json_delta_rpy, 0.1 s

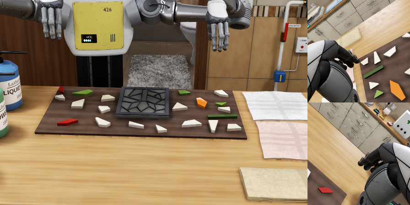R 600 -142 318, 0 0 -100, 100 0 0, 104, tips 9 -10 133, 25 112 135, 7 113 135, -11 113 131. L 544 400 242, 0 0 -100, -100 0 0, 104, tips 9 10 133, 25 -112 135, 7 -113 135, -11 -113 131. Base. Camera 2037 -29 733, -89 13 -43, 14 99 1

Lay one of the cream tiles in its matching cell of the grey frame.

{"right": {"position": {"x": 0.1, "y": -0.4, "z": 0.3}}, "left": {"position": {"x": -0.6, "y": -0.1, "z": 0.0}}}
